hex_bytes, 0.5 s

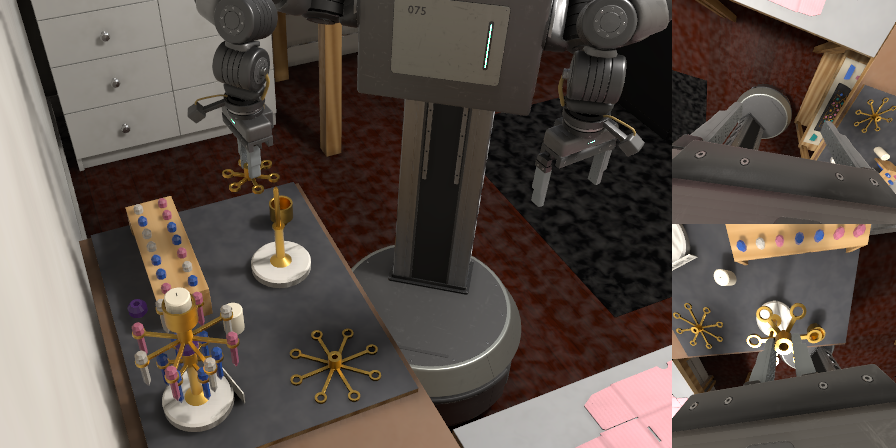R -158 857 1106, -1 100 0, -50 0 86, 23. L 381 804 980, 0 100 0, -88 0 -47, 110. Base. Camera 1116, 0 67 74, 100 0 0

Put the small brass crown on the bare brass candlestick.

6B465886B7F87F27E5E008037FD804800800800000800800800
